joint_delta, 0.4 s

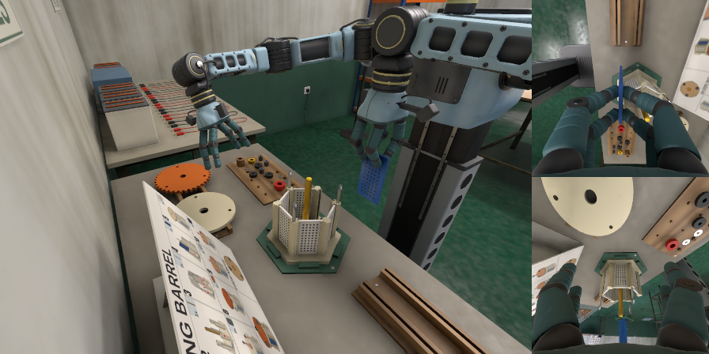R joints 79 33 -74 54 -79 96 -8, 566 -205 207, -20 36 -91, -87 -49 0, 112, tips 19 -66 131, 19 66 131, -19 66 131, -19 -66 131. L joints 98 40 -87 119 -81 95 79, 381 99 282, 0 1 -100, 100 -1 0, 0, tips 18 7 129, 19 -7 130, -19 -7 131, -19 7 130. Torso joints 736. Base. Camera 801 396 538, -42 -73 -54, -86 51 -1

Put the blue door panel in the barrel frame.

Rt500500500i500500500m500499500r500500500 L504297483359493473559500t500474483i500538469m500539467r500461468 B500500500
